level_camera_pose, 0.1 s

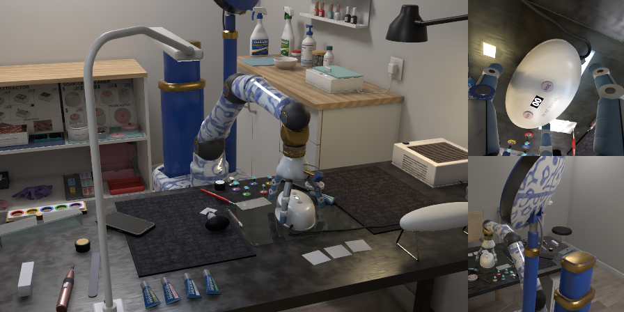R 160 630 1295, 1 100 1, -99 1 -14, 142, tips 0 -82 147, 71 41 146, -71 41 147. Base. Camera 1418, 0 35 94, 100 0 0
R540657574501600501401501486142t500500500i500500500m500500500 B500500500

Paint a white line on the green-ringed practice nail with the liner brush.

R540654574501600501401501486142t500501499
